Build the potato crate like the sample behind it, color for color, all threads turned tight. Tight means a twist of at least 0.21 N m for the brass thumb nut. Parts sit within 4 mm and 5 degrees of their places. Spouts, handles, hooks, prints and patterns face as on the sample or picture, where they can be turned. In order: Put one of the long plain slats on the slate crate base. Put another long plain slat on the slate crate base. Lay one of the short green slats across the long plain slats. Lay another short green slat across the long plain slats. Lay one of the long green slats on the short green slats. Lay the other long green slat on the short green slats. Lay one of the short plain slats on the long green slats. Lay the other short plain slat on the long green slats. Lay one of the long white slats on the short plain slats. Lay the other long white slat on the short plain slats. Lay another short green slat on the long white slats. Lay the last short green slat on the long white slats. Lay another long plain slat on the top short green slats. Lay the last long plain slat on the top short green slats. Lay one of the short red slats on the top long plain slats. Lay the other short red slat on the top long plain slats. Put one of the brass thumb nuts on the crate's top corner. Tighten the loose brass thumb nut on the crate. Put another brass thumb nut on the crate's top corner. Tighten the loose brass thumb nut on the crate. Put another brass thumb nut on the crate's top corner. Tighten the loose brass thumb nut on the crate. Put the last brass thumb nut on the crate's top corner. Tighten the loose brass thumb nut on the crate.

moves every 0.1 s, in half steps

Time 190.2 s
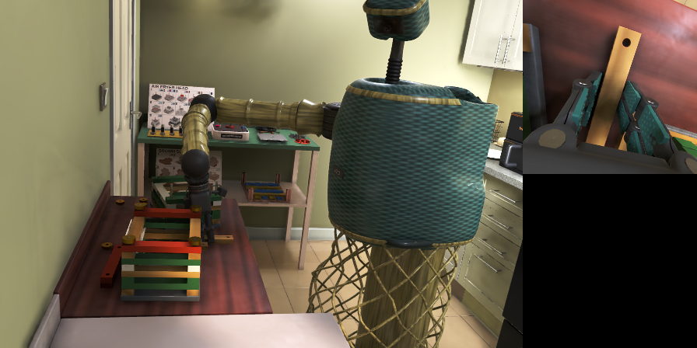C517 R470653579518598503517500402036e452574695

hold
R500500500
hold
R501500498
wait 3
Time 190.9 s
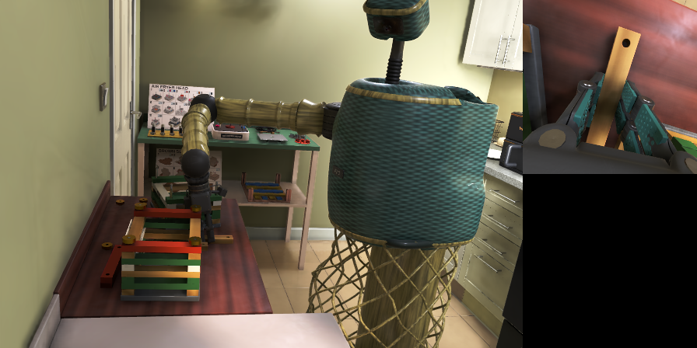C517 R470652579518598503517500402028e452574695

R500486500
R500468500
R500442500499502502500
R502422501e502468507
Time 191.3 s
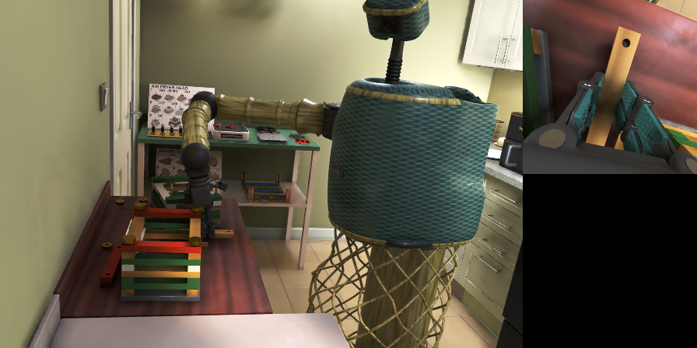C517 R470646579517599502517500401028e453570696

R500406504500506500500
R498396510503510499500
R496392516503516499500
R497394520500522500500e514452531
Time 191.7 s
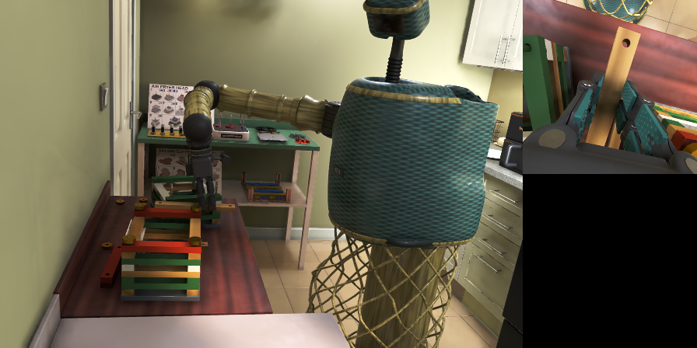C517 R469623581517599502509500400028e454560700

R496408528500528500500e518462543
R493426536501534498500e520474548
R492448540501538498500
R493468540500538500500
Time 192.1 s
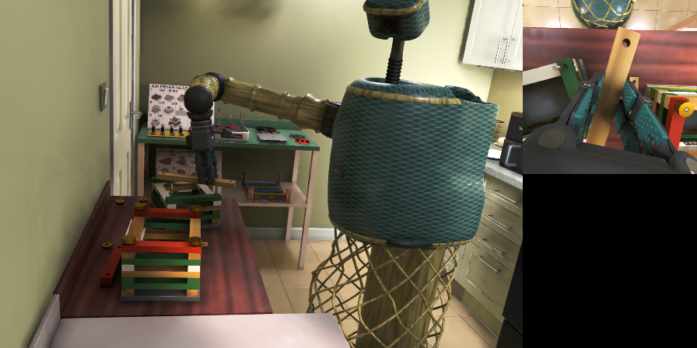C517 R468607589517598497484500401028e459553711

R493482540500538500500
R493488542502538501500
R494494545503538499500
R492496544500538500500
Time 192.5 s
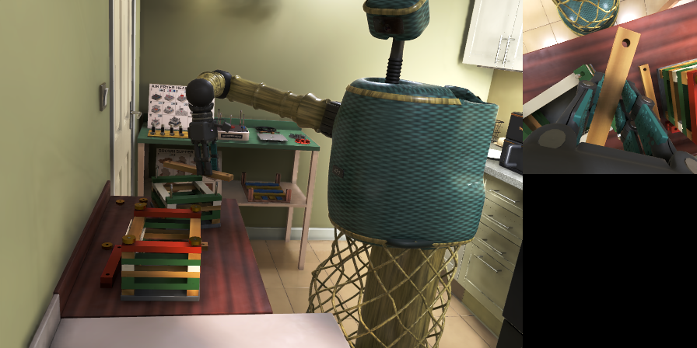C517 R467604598516598493456500410028e465552722

R491500546500536500500
R493502547500536500500
R493504547500538500500
R491504548502538501500e534512551
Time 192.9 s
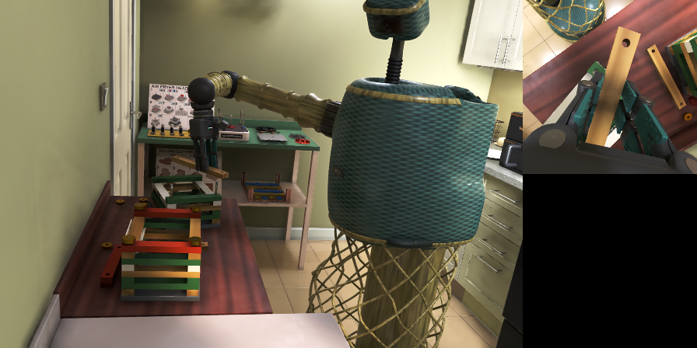C517 R465605609513598488432500427028e473553735

R491504548502538501500e535514549
R491506546500536500500e538514553
R493506542500532500500
R495506537500528500500
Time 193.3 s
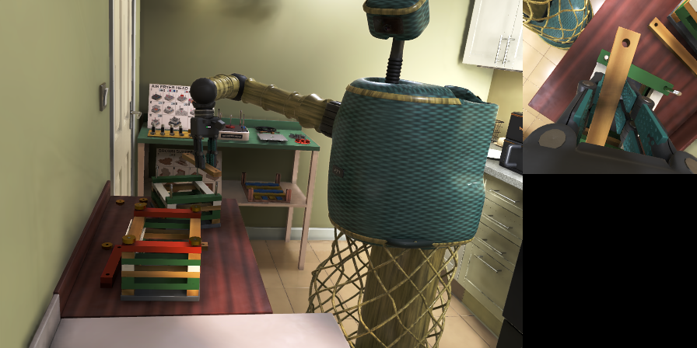C517 R463606619509598485415500448028e481556746

R497504526502522501500
R498502516502514501500
R499500508501508498500
R500500504501504498500
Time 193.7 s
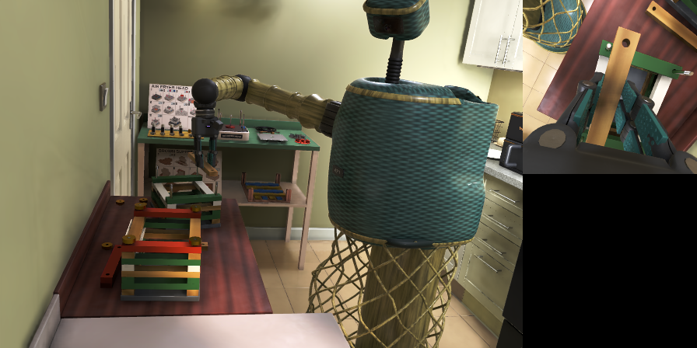C517 R462607624508598484409500459028e485557750

hold
R500500500
hold
hold
R511504504
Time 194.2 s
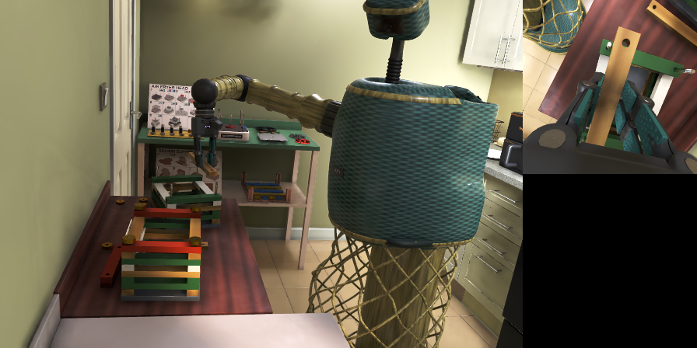C517 R462607624508598484409501459028e485557750

R521510508
R522516508499502502500
R517520506
R510522502500500500500
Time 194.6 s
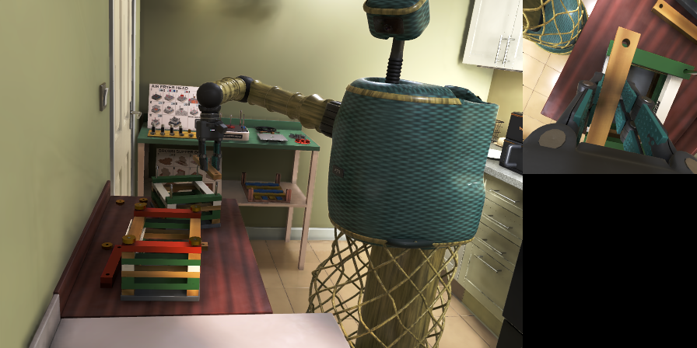C517 R466610626507598484408500460028e487559753

R504520500
R501516498
R500512500
R500506500
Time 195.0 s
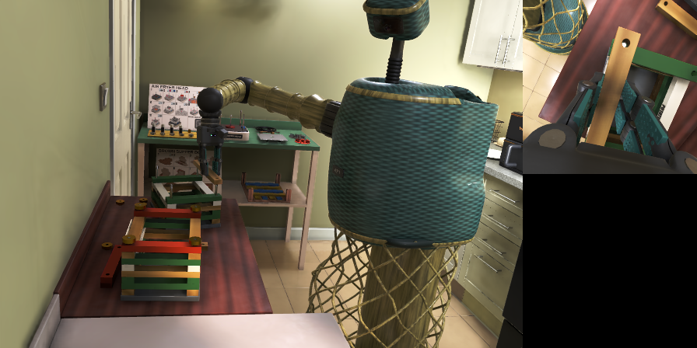C517 R467614626507598484408500460028e487560753

hold
hold
R505502498502500505500
R507506498503500510500
